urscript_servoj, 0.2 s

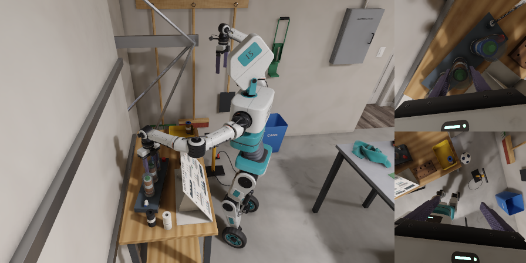R joints 162 30 -117 80 -33 115 -132, 329 -188 541, 0 0 -100, 0 -100 0, 128. L joints 101 72 -104 78 -86 87 -7, 464 519 141, 0 0 -100, -22 -98 0, 58. Torso joints 393. Base. Camera -220 1298 1105, 36 -74 -57, -89 -45 1
servoj([2.8280, 0.5205, -2.0391, 1.4013, -0.5678, 2.0020, -2.2958]) # right
rq_move(0) # right
servoj([1.7659, 1.2544, -1.8238, 1.3677, -1.5003, 1.5187, -0.1149]) # left
rq_move(139) # left
set_torso([0.393])
set_base([0.000, 0.000, 0.0000])

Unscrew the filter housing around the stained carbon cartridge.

servoj([2.8276, 0.5254, -2.0402, 1.4122, -0.5688, 1.9951, -2.2928]) # right
servoj([1.7575, 1.2533, -1.8183, 1.3643, -1.5006, 1.5169, 0.3893]) # left
rq_move(160) # left
set_torso([0.395])
set_base([0.000, 0.000, 0.0002])
